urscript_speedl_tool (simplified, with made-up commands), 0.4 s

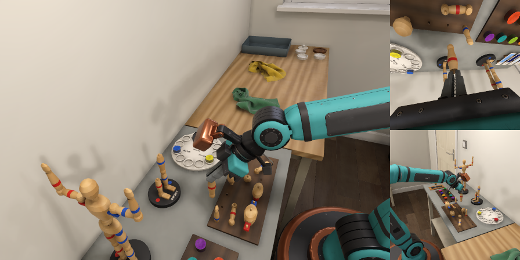R 12 527 435, -64 77 2, -4 0 -100, 4. Camera 679, -4 63 78, 100 7 0

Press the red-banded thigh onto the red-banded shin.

speedl(in_tool([-0.215, -0.036, 0.041, 0.03, 0.00, 0.01]), a=5)
rq_move(255)
